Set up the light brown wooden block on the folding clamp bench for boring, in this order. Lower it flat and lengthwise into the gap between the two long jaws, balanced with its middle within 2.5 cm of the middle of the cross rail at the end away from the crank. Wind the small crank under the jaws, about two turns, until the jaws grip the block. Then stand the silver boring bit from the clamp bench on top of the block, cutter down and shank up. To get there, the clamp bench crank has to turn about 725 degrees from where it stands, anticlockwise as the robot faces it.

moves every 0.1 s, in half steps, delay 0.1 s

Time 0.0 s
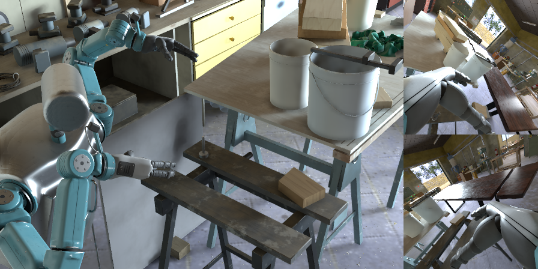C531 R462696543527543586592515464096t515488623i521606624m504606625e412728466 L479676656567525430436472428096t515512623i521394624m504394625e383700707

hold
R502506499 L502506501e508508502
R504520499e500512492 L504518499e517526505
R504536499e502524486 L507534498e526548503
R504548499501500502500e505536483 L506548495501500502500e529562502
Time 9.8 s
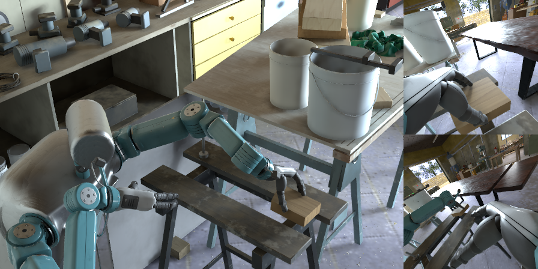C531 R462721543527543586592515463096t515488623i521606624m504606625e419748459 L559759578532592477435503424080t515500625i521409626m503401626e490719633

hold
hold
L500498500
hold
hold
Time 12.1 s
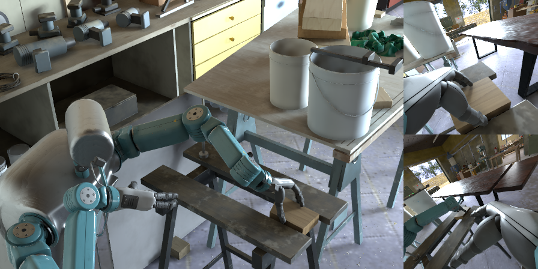C531 R462721543527543586592515463096t515488623i521606624m504606625e419748459 L559769577532592477435504424080t514500625i521409626m504401626e491723633

hold
hold
hold
hold
L502500501t501482500i499509500m501509500
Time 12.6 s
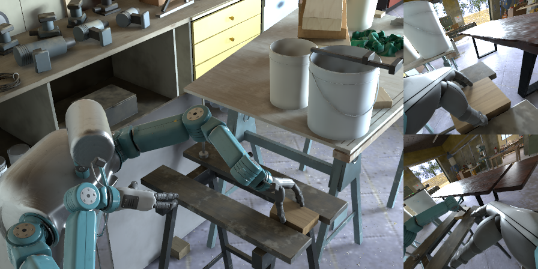C531 R462721543527543586592515463096t515488623i521606624m504606625e419748459 L559768577532592477435503424080t514500625i521409626m504401626e491723633

Lt499500500i500501500m500501500
Lt500501500i500499500m500499500
Lt500501500i500498500m500498500
Lt500501500i500497500m500498500
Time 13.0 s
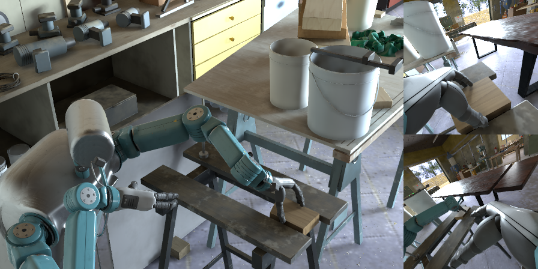C531 R462721543527543586592515463096t515488623i521606624m504606625e419748459 L559768577532592477435503424084t514503624i521409626m504399626e491723633

Lt500502500i500496500m500497500
L500502500t501507499i500490499m500496500
Li500489498
Li500490497m501499500
Lt501502500i500496499
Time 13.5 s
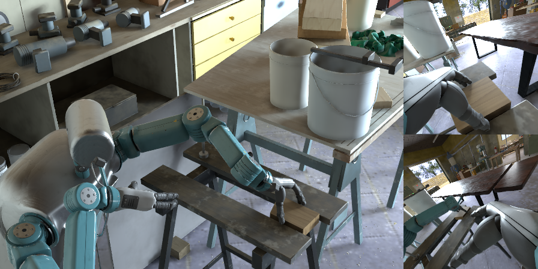C531 R462721543527543586592515463096t515488623i521606624m504606625e419748459 L559768577531592477435503424096t514508624i521399625m503395626e491723633

Li500499500
Lt500501500
hold
hold
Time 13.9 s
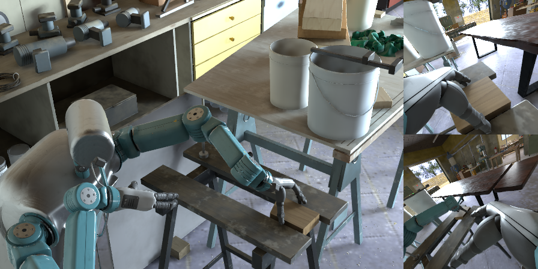C531 R462721543527543586592515463096t515488623i521606624m504606625e419748459 L559768577531592477435503424096t515511623i521395624m504395626e491723633

L500494500
L500484500
L499470504500502500500t500495501i500505501m500505500
L497460510500504500500t500489501i500511501m500510500
L493462523502510499500t500489501i500513501m500511500
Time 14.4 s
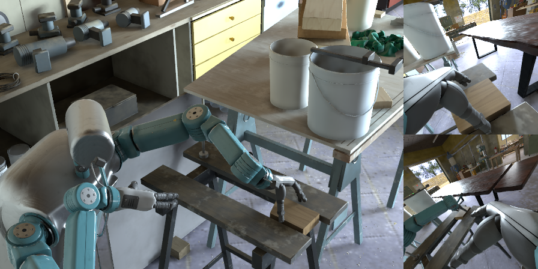C531 R462721543527543586592515463096t515488623i521606624m504606625e419748459 L559765578531592477435503424096t515510624i521397625m504396626e491722633

L489476538506518495500t500488500i500511500m500511500
L485490558509526492500t500490500i500510500m500511500
L481500573509530492500t500489500i500510500m500512500e481494609
L478500581509534492500t500489500i500510500m500512500
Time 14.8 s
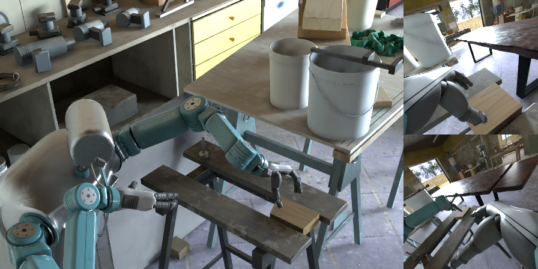C531 R462721543527543586592515463096t515488623i521606624m504606625e419748459 L557760586531592476426508433069t515495625i521412626m505410626e489719645

L478500583511536491500t500490500i500510500m500512500
L478504583511536491500t500491500i500505500m500505500
L478502583510534493500t500498500i500506500m500506500
L476500583509534492500t500497500
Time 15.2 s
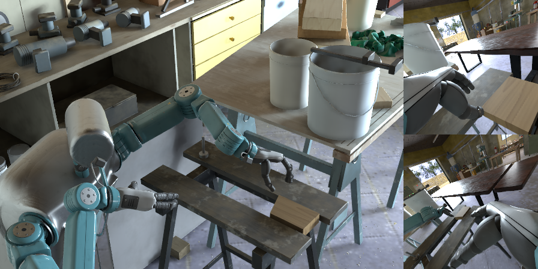C531 R462721543527543586592515464096t515488623i521606624m504606625e418748459 L552760603532591475413518455044t515483625i521424626m505424626e482722669

L476500583509536490500t500498499i500503499m500502499
L478502583511536491500t501488498i500508498m500504499
L478500583511536491500t500499500i500502500m500501500
L478500583511536491500t500494499i500505499m500503499
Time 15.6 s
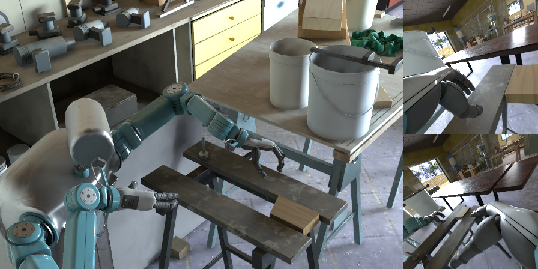C531 R462721543527543586592515464096t515488623i521606624m504606625e418748459 L547760620531591474406527480035t515478624i521429625m505428625e469731690

L478500583511536491500t499503501i500496501m499499501
L478502583510536493500
L479500586510534493500m500498501
L479500586511534491500m500499500
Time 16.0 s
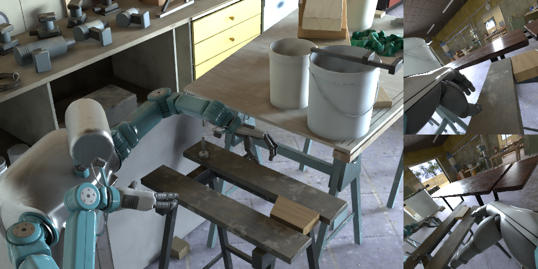C531 R462721543527543586592515464096t515488623i521606624m504606625e418748459 L542760638530591472406533507034t515477624i521429625m504428626e454742703

L478500583511536491500t500501500
L478500583511536491500
L478500583511536491500
L478506583511536491500
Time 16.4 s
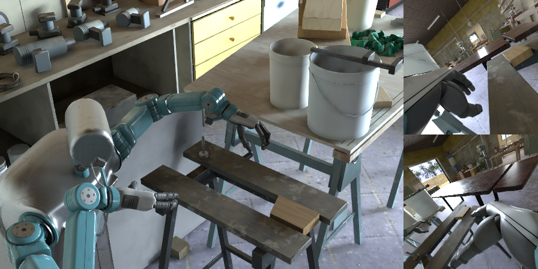C531 R462721543527543586592515463096t515488623i521606624m504606625e419748459 L538760655529591471413538532036t515478625i521428626m504427626e442750708

L478512583512538489500
L479530579512536489500
L481556572511532491500
L486576556508526494500
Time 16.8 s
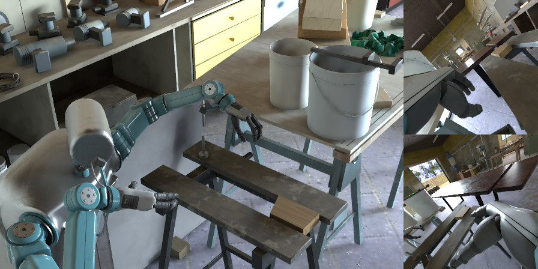C531 R462721543527543586592515463096t515488623i521606624m504606625e418748459 L533763673529591471428541556036t515479625i521428626m504427626e437753709

L493586538506520495500
L503586518505514497500
L512582501505508497500
L516574488502504499500t500494500i500507500m500506500
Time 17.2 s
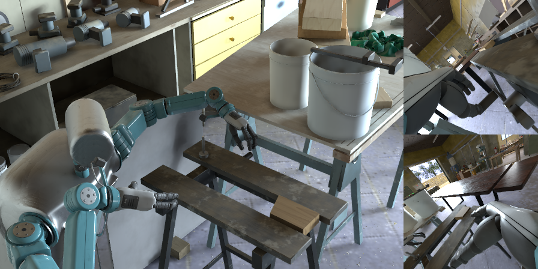C531 R462721543527543586592515463096t515488623i521606624m504606625e419748459 L531780681528591470439541568036t515479625i521428626m504427626e436755709

L518568482t500489500i500511500m500511500
L516556482t501491498i500506499m500503499
L512538487t500499500i500502500m500502500
L506522493t500498500i500503500m500503500
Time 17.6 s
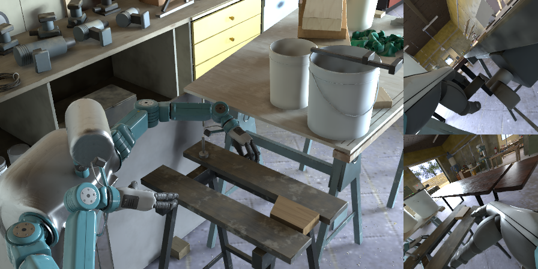C531 R462721543527543586592515463096t515488623i521606624m504606625e419748459 L535794678528591470441541570020t515470624i521436626m504435625e439755708

Lt501490498i499509498m500506499
Lt500499500i500502500m500502500
Lt500498499i500503499m500502499
Lt500492498i500506499m500504499
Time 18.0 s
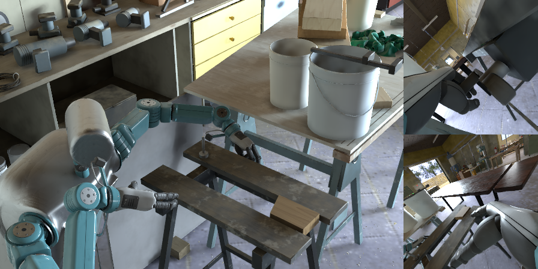C531 R462721543527543586592515463096t515488623i521606624m504606625e419748459 L536797678528591470441541570010t516465623i521442624m504438625e440754708

Lt500499501i500503500m500505500
Lt500500502i500502501
Lt500501502i500501501m500503501
Lt500497500i500503500m500504500
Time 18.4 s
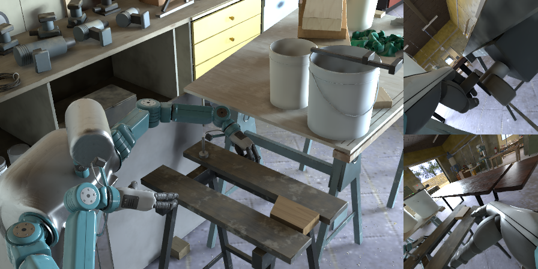C531 R462721543527543586592515463096t515488623i521606624m504606625e419748459 L535797678528591470441541570006t515464624i521444625m504442625e440754708

Lt500494500i500505500m500505500
Lt500495500i500504500m500505500
Lt500495500m500504500
Lt501489496i499508497m500504498
